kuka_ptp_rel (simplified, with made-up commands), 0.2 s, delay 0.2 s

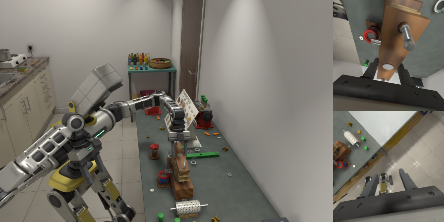R joints 135 72 -84 128 -62 109 -118, 296 -270 333, 29 0 -96, 0 -100 0, 57. L joints 99 57 -91 108 -79 70 -9, 468 173 175, 21 -37 -91, 86 51 -1, 51. Torso joints 356. Base. Camera 775 -803 911, -33 84 -43, 93 37 2

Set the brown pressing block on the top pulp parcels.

R: PTP_REL {A1 -0.03, A2 0.08, A3 -0.01, A4 0.00, A5 -0.04, A6 -0.01, A7 -0.08}
L: PTP_REL {A1 -0.50, A2 0.52, A3 0.26, A4 0.11, A5 0.31, A6 -1.06, A7 -0.48}
L: GRIP(45.5)
